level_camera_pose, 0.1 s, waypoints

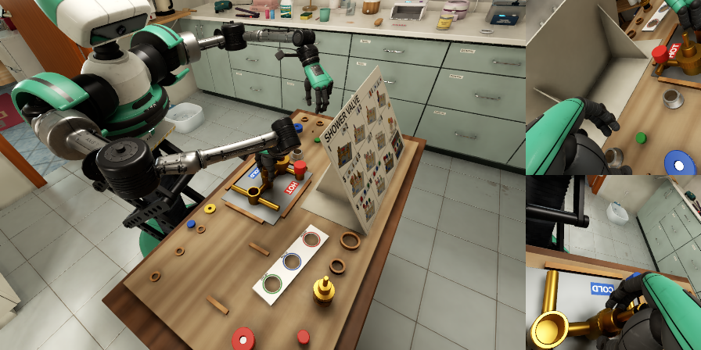R -32 530 561, 0 100 -1, -40 1 92, 34, tips 15 21 124, 23 71 125, 6 71 125, -10 41 66, -21 39 59. L 144 460 817, 0 100 0, -42 0 91, 47, tips 15 -15 124, 23 -77 125, 6 -78 125, -10 -40 66, -21 -39 59. Base. Camera 604, -6 69 72, 100 8 0
R492632390500600499460501592034t500500500i500500500m500500500r500500500l500500500 L536615454500600500458500591047t500500500i500500500m500500500r500500500l500500500 B500500500

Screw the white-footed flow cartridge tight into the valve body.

R492633390500600499487501599019t500507499i500497500m500496500l501500499 L536615454500600500458500591048
